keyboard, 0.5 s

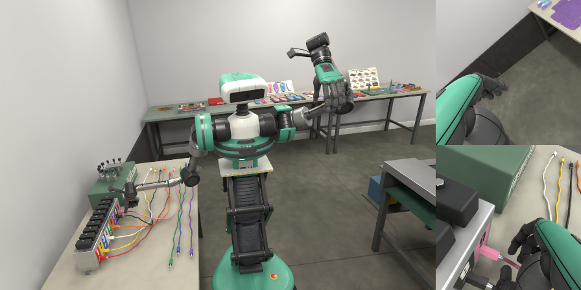R -607 905 1212, -32 94 -14, -9 12 99, 8, tips 18 30 107, 18 63 108, 6 43 74, -10 40 66, -22 39 59. L 342 266 882, 0 100 0, -7 0 100, 96, tips 15 12 123, 21 -106 124, 4 -106 125, -13 -107 122, -28 -104 102. Base. Camera 1766, -4 40 91, 100 9 0

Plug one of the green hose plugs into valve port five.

R> d66 r43 s61 i1 q24 j2 x1 thumb 0 1 0
